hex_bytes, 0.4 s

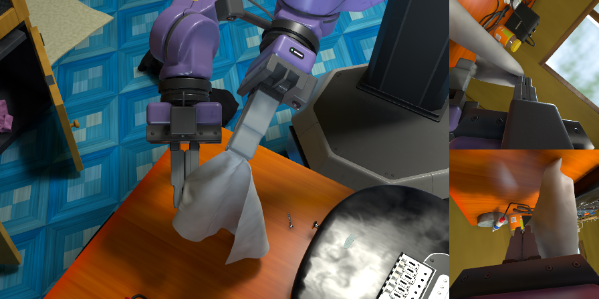R -40 642 395, 1 53 -85, 100 -1 1, 5. L 28 516 387, -40 25 -88, 31 -87 -39, 2. Camera 1480, 1 80 59, 100 -2 0

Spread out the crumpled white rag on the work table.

800800800800800800FFF800800800800800800FFF
